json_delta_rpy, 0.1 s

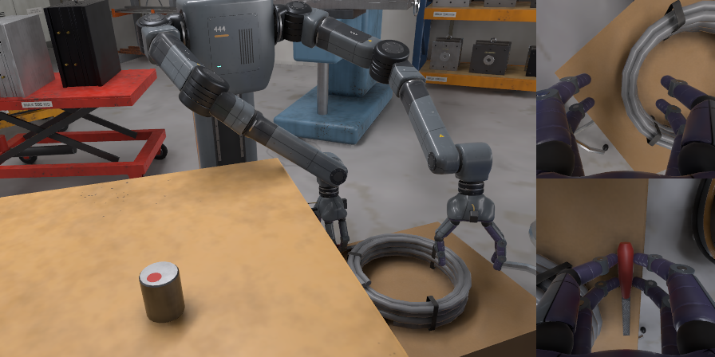R 513 161 421, 17 -3 -98, -99 0 -17, 21, tips 22 -20 175, 22 21 176, -22 19 175, -22 -19 175. L 820 403 527, 25 -6 -97, -60 -80 -10, 110, tips 22 65 176, 22 -65 176, -22 -65 176, -22 64 176. Camera 1567 -372 1276, -85 27 -46, 33 94 -4

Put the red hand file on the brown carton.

{"right": {"position": {"x": 0.0, "y": 0.1, "z": 12.2}, "rotation": {"roll": 0.1, "pitch": 0.0, "yaw": 0.3}, "grip": 0.17, "thumb": {"thumb_x": 0.0, "thumb_y": -2.4, "thumb_z": 0.1}, "index": {"index_x": 0.0, "index_y": 2.5, "index_z": 0.2}, "middle": {"middle_x": 0.0, "middle_y": 2.5, "middle_z": 0.2}, "ring": {"ring_x": 0.0, "ring_y": -2.4, "ring_z": 0.1}}}
